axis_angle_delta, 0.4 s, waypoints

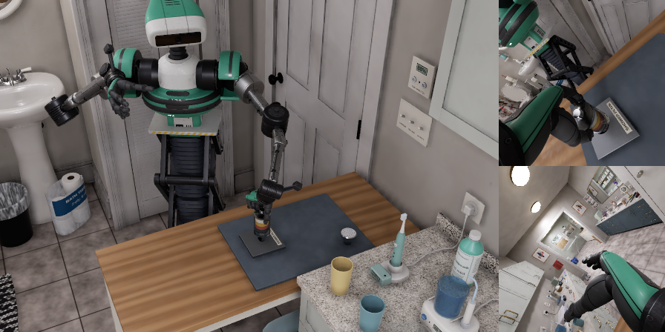R 526 -22 625, 43 90 0, 90 -43 -3, 96, tips 15 -12 123, 21 106 124, 4 106 125, -13 107 122, -28 104 102. L 477 350 146, -1 -2 -100, 91 41 -2, 52, tips 14 -14 124, 24 -81 126, 6 -81 125, -10 -43 56, -22 -42 51. Base. Camera 1957 417 1390, -82 -6 -57, -7 100 -1

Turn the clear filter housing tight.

right position: 0.0 0.0 0.0; rotation: 0.21 -0.98 -0.04 0.1
left position: -0.1 0.1 -0.2; rotation: -0.23 0.96 -0.16 0.6; gripper: 5.1; thumb: 0.0 0.1 0.0; index: 0.0 -0.1 0.0; middle: 0.0 -0.1 0.0; ring: 0.0 0.1 0.1; little: 0.1 0.0 0.1
base: 0.0 0.0 0.0
